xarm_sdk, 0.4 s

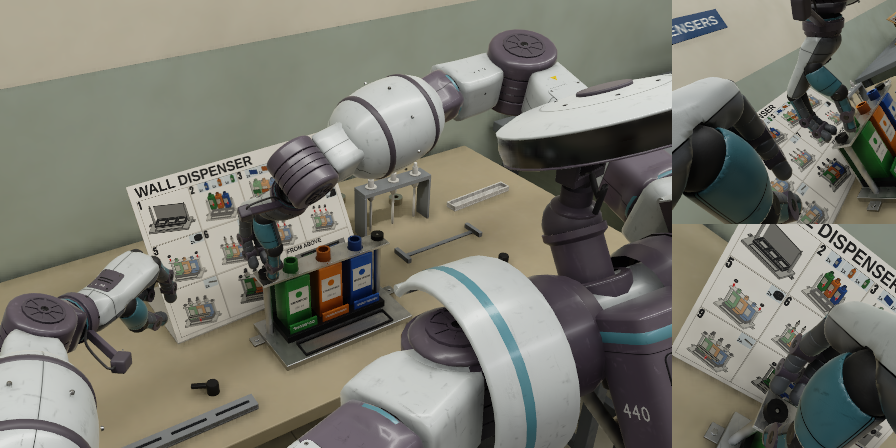R 601 254 968, 0 -1 -100, 99 11 0, 29, tips 22 33 153, 34 82 155, 9 83 154. L 504 452 1014, 42 -41 -81, -58 57 -59, 4, tips 21 -41 153, 24 -76 155, 8 -54 93. Base. Camera -383 575 1671, 77 -36 -52, -43 -90 -2
right.set_servo_cartesian([601.0, 253.7, 968.3, -179.9, 0.5, 96.4])
right.set_gripper_position(206)
right.move_thumb(21.7, 33.3, 153.4)
right.move_index(33.7, 82.4, 155.0)
right.move_middle(8.6, 82.7, 154.4)
left.set_servo_cartesian([504.0, 452.4, 1013.6, -144.2, 0.3, -134.6])
left.set_gripper_position(30)
left.move_thumb(21.1, -40.6, 153.0)
left.move_index(23.5, -76.2, 155.4)
left.move_middle(8.0, -54.3, 92.6)
base.move(0.0, 0.0, 0.0)

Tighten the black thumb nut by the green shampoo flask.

right.set_servo_cartesian([604.2, 251.1, 970.1, -180.0, 0.3, 134.3])
right.set_gripper_position(208)
right.move_thumb(21.7, 33.4, 153.4)
right.move_index(33.3, 82.8, 154.9)
right.move_middle(8.6, 82.6, 154.3)
left.set_servo_cartesian([504.4, 451.4, 1013.8, -144.3, 0.3, -134.6])
left.set_gripper_position(31)
left.move_thumb(21.3, -41.1, 153.0)
left.move_index(23.4, -76.0, 155.3)
left.move_middle(8.0, -54.3, 92.7)
base.move(-0.1, 0.0, 0.0)
